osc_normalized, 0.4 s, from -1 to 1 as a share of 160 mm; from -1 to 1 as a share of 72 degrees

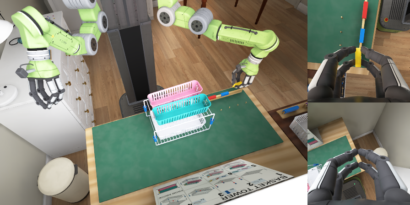R 502 -377 385, 48 -21 -85, -39 -92 0, 0, tips 19 -8 146, 18 5 146, -18 6 145, -18 -8 146. L 450 460 104, 2 -26 -97, -100 -9 0, 6, tips 18 10 146, 18 -13 146, -18 -12 146, -18 11 146. Base. Camera 973 -102 870, -58 11 -80, 28 96 -8

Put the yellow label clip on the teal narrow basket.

[-0.002, -0.005, -0.001, 0.000, 0.000, 0.000, 0.99, 0.000, 0.000, 0.000, 0.000, 0.000, 0.000, 0.000, 0.000, 0.000, 0.000, 0.000, 0.000, 0.081, -0.392, 0.458, -0.003, -0.001, 0.198, 1.00, 0.000, 0.000, 0.000, 0.000, 0.000, 0.000, 0.000, 0.000, 0.000, 0.000, 0.000, 0.000, 0.000, 0.000, 0.000]
